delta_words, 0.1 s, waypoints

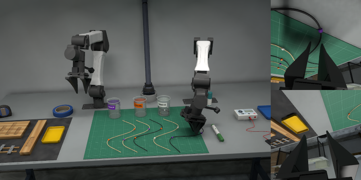R -295 549 1254, -6 90 -42, 98 -2 -18, 45. L 254 712 1105, -32 94 -10, 30 0 -96, 22. Camera 1535, -2 40 91, 100 4 0

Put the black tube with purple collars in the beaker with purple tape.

R right 0 tipaway 0 L left 1 down 2 near 2 tipaway 2 cw 1 tipright 6
